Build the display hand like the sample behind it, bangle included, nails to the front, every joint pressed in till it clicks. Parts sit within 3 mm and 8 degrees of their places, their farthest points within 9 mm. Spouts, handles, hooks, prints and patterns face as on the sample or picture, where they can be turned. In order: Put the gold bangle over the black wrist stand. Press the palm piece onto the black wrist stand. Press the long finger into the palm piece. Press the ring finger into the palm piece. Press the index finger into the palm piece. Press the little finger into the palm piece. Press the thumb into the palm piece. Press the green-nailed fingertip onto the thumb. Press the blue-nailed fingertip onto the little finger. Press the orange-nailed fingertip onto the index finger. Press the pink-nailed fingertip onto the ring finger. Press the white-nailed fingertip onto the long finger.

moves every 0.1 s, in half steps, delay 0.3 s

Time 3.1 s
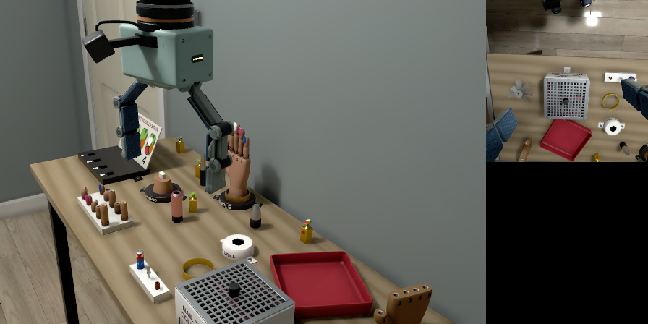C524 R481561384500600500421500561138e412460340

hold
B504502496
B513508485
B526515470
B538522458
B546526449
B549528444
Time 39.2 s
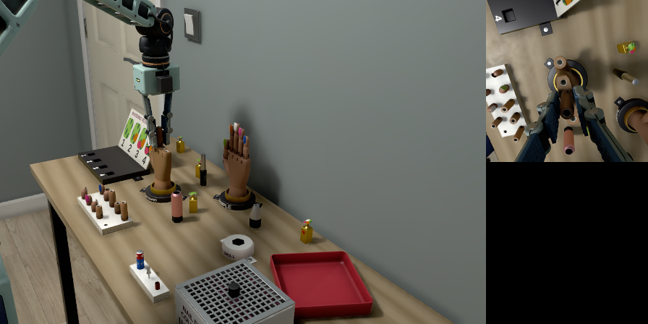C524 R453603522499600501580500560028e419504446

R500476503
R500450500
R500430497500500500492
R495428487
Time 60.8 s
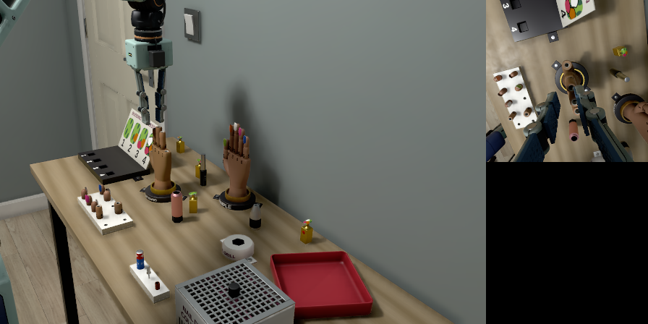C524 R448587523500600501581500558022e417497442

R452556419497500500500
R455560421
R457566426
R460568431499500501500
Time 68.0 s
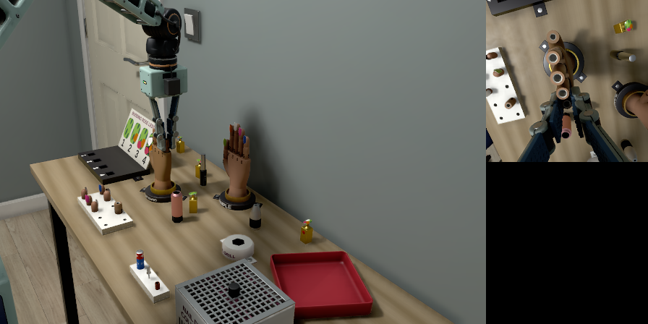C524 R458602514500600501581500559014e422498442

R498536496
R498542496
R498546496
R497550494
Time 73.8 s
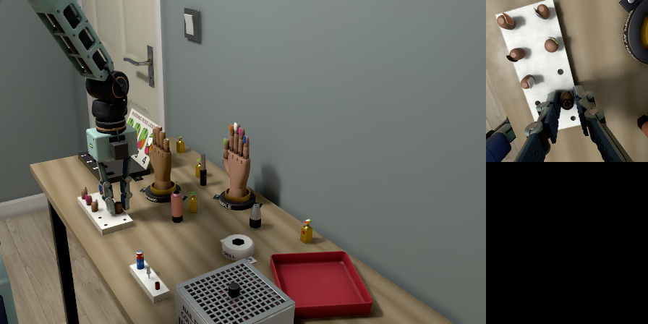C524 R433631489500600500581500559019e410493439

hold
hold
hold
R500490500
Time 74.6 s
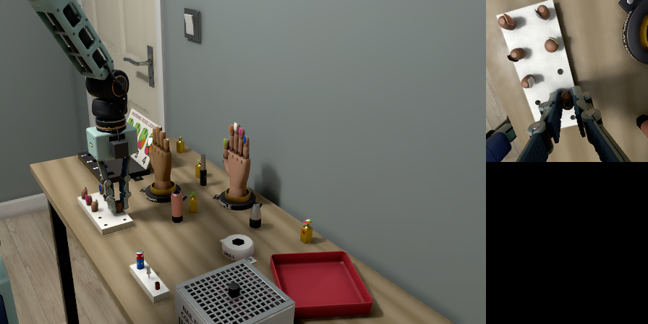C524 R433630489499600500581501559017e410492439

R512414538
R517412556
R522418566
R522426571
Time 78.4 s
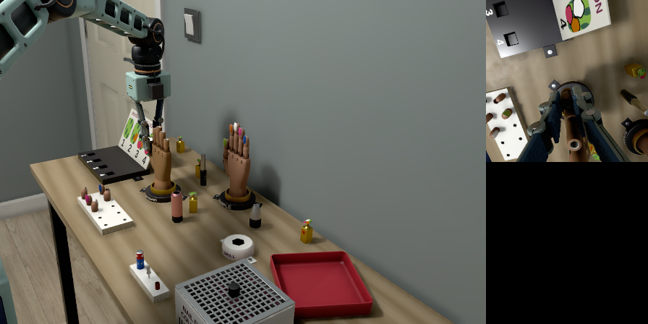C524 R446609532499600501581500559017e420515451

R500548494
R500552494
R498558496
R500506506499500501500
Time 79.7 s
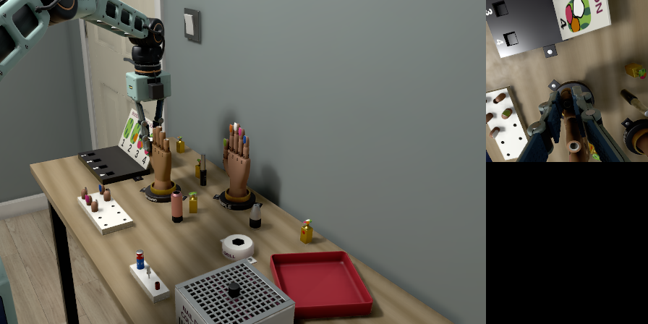C524 R446610532499600501581500559017e420516451

R500500500
hold
hold
hold
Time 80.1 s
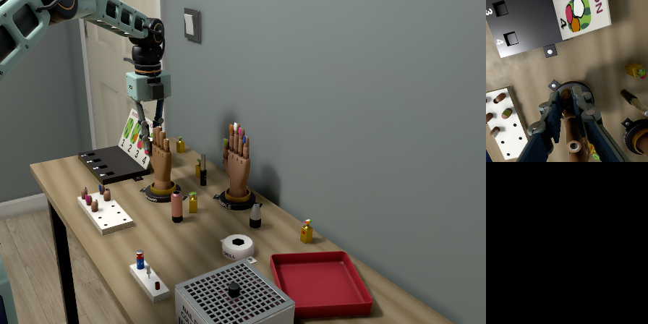C524 R446610532499600500581500559017e420516451

R500500500500500500515
hold
hold
hold
hold
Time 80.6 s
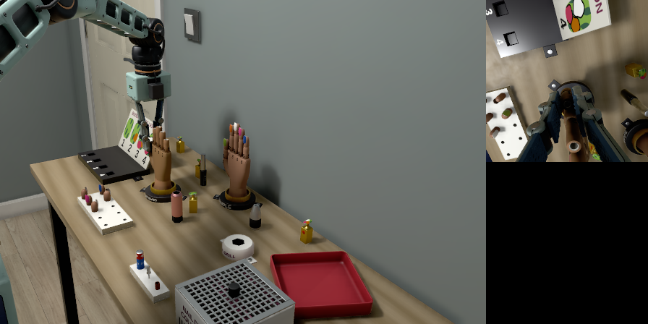C524 R446610532499600501581500559022e420515451

R501490501
R500474503
R500450500500498500500
R498432496500494500493
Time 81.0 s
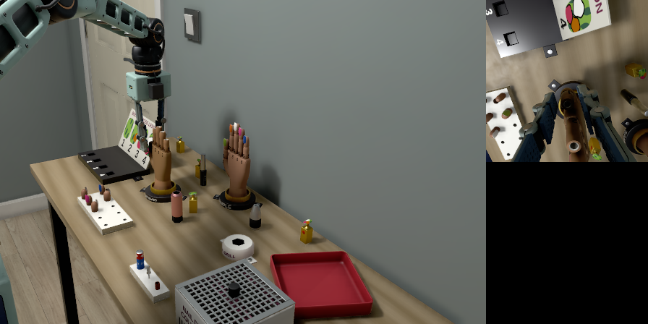C524 R446609532499600500581500559032e420515451

R491420489500486500500
R482426481500478500500
R470450467500472500500
R462482455497472500500
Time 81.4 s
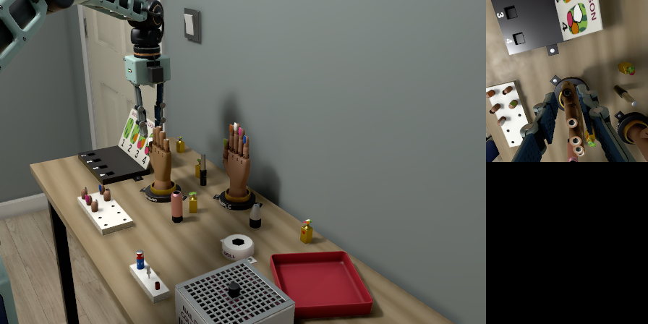C524 R446597531500600501579500561026e420511449

R458512451497472500500
R459534450500468500500
R462548452500468500500
R464552456497470500500
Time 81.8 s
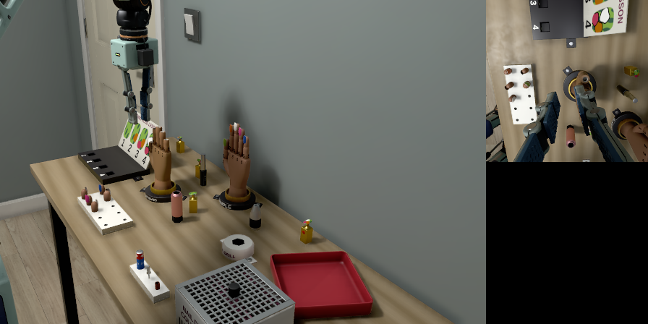C524 R439589524499600501565500576025e416498443

R464556459497470500500
R466558461500470500500
R467562462500468500500
R473564467500470500500
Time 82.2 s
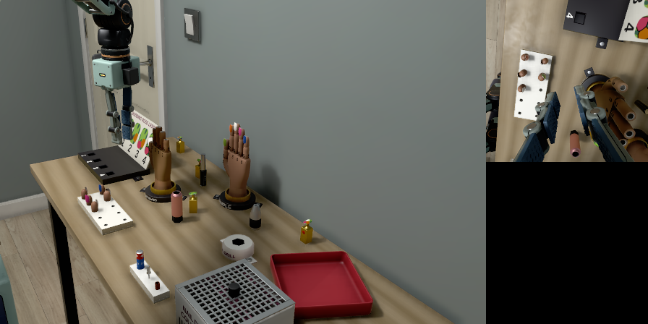C524 R431599514500600500545500589025e411491437

R479568473499476501500
R485562481500484500500
R491550489500492500500
R496532496
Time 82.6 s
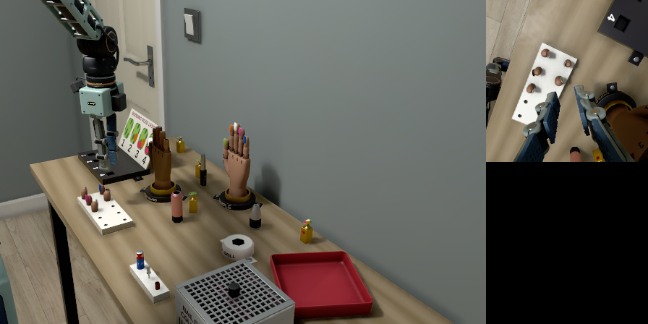C524 R424613506500600500523500597025e410490437

R499516499
hold
hold
hold
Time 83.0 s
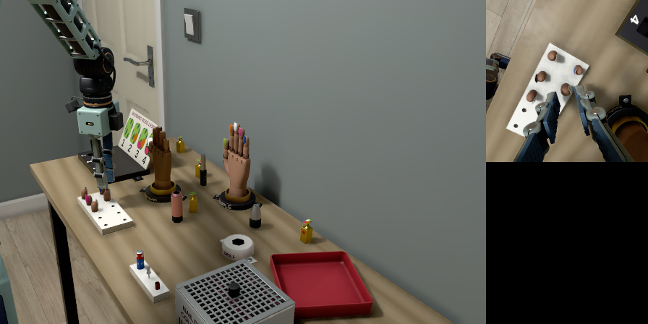C524 R422623504499600500518500598025e410493440

R503506500
R503514500
R501520499
R500524500
R500526500
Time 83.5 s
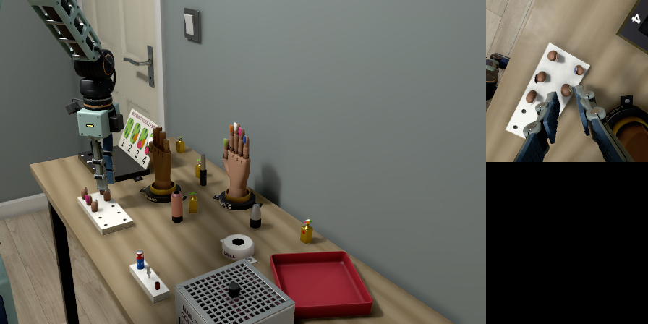C524 R422624503499600500518500598025e410494440

R500524500
R501518499
R501512499
hold
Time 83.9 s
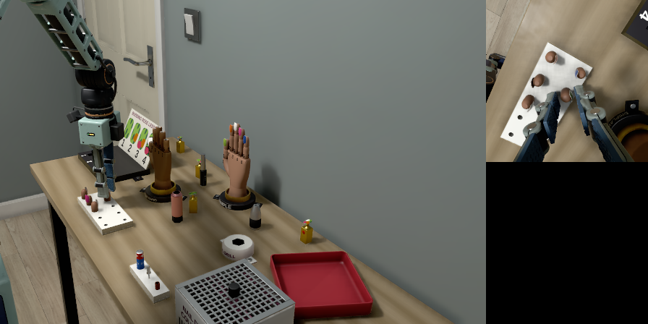C524 R422629503499600500518500598025e410497442

hold
R500500500500500500475
hold
hold
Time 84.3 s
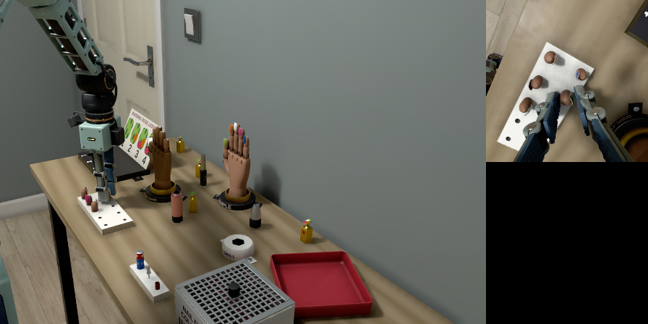C524 R422631503499600500518500598025e410498443

hold
hold
hold
hold
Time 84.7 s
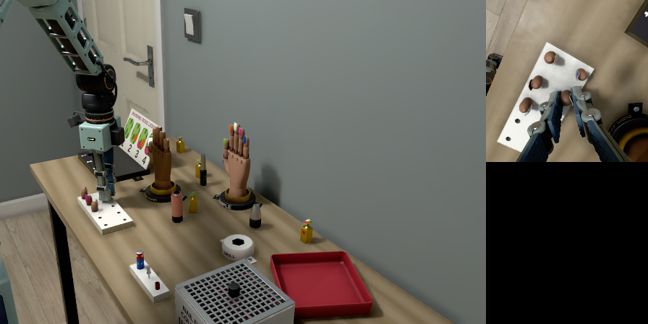C524 R422631503499600500518500598017e411499443

hold
R500492500
R501480501500498500500
R501462501500494500500
R504446504500484500500
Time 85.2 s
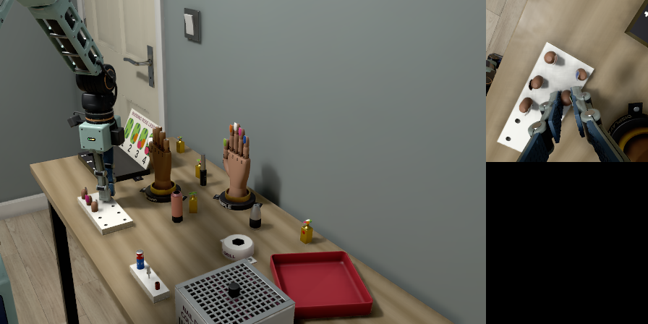C524 R422631503499600500518500598016e411498443

R509438511499464499500
R512438516499446499500
R515442519499434501500
R518448522499430501500
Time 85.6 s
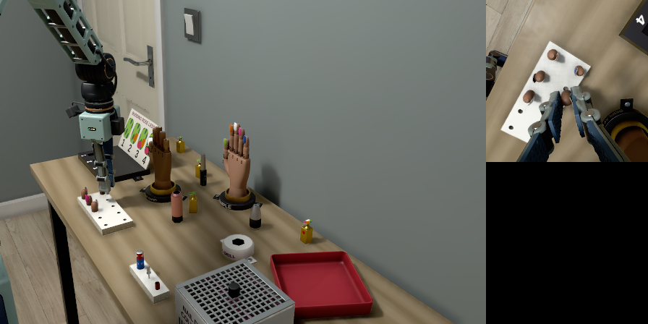C524 R423624504499600500512500599016e411494440

R521454524500428500500
R521454527500426500500
R523456529500426500500
R524458530500428500500
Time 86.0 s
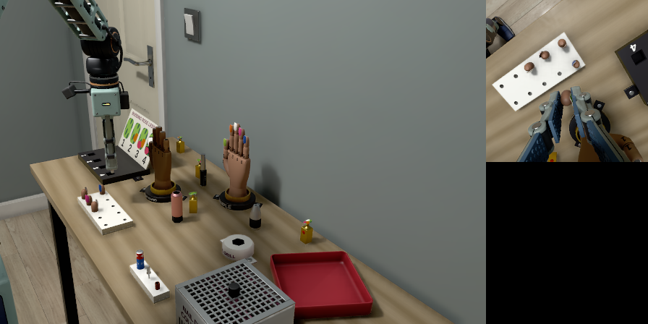C524 R426611508500600500466500594016e416490437

R526458531500426500500
R525462529500428500500
R527464530500428500500
R527464533500428500500
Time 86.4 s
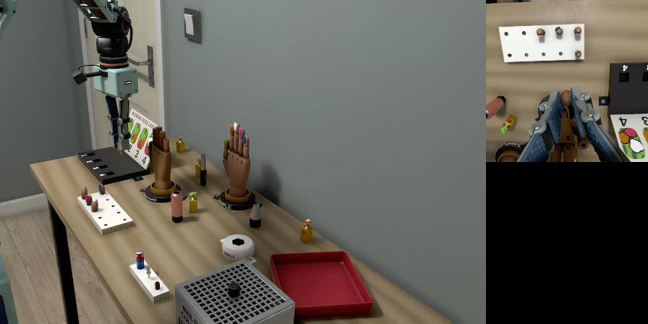C524 R431601514500600500421500561016e423491436

R529468537500428500500
R530474538500426500500
R533490538500430500500
R533506538500434500500
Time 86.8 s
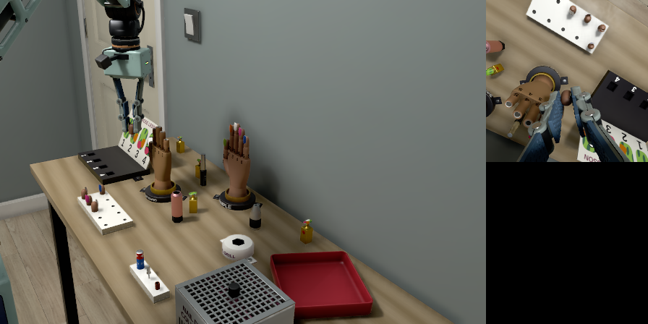C524 R437592521500600500401500511016e429494438

R524532530500446500500
R515552519500458500500
R508550510500476500500
R500532503503492500500
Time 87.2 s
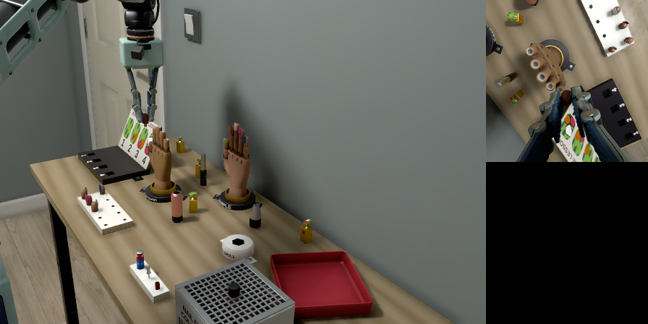C524 R444589529500600500409499459016e434505443

R497514500
hold
hold
hold
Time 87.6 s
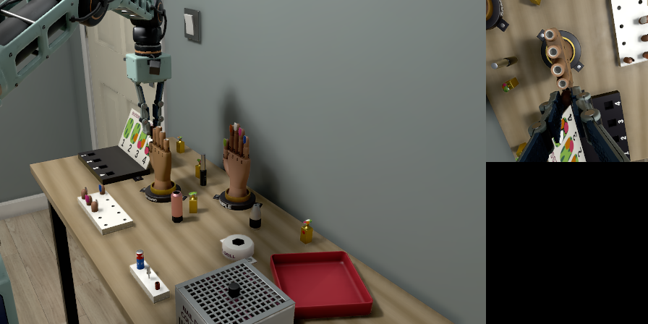C524 R446599532499600500419499442016e436512446

R501502501
hold
R500504500
R500504500
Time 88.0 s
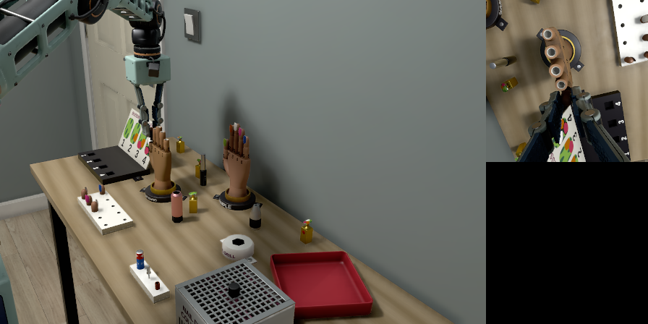C524 R446599532499600500419500442016e436511446

R500506500
R500508500
R500508497
R500510497
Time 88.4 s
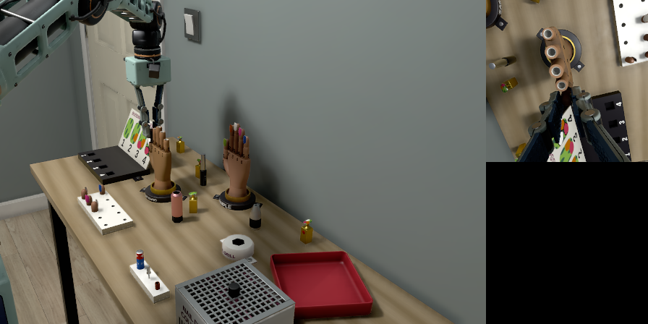C524 R446600532499600500419500442016e436512446

R500512497
R499512499
R500512497
R500514497
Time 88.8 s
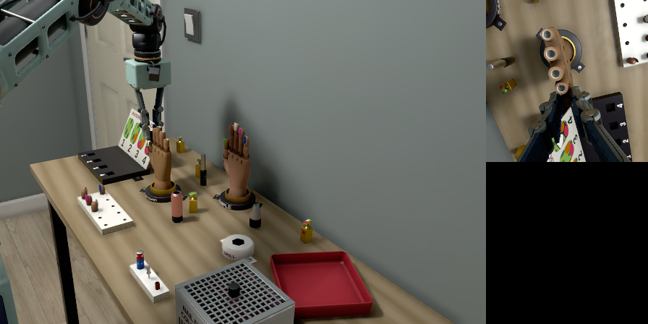C524 R446602531500600500419500442016e436512446

R500518497
R498522496
R498526496
R498532496
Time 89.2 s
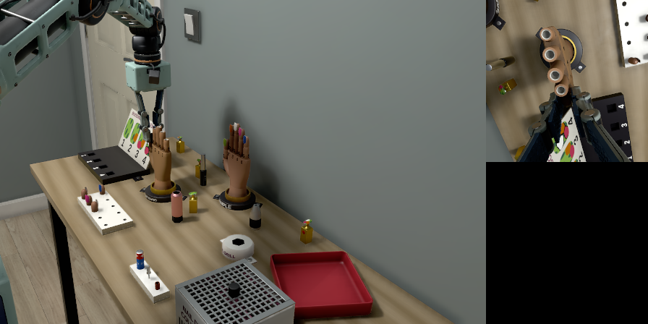C524 R446603531500600501419501442016e437512446

R498536496
R500504503500500500500
hold
hold
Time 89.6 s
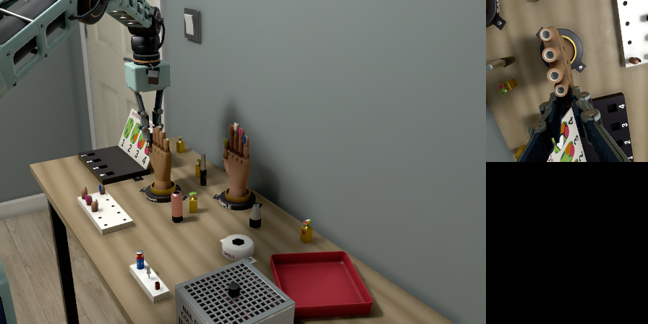C524 R446603531501600502419502442016e436512446

hold
hold
hold
R500502500500500500500
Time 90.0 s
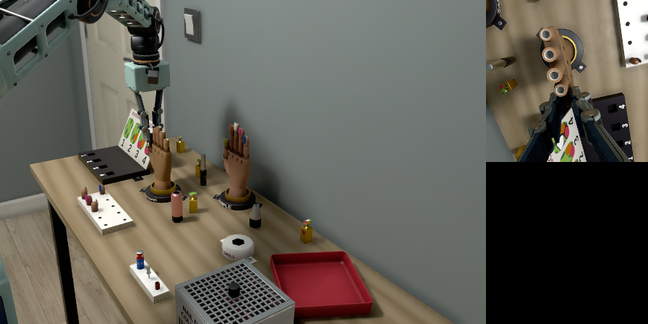C524 R446603531501600502419502442016e436511446

hold
hold
hold
R500500500500500500500
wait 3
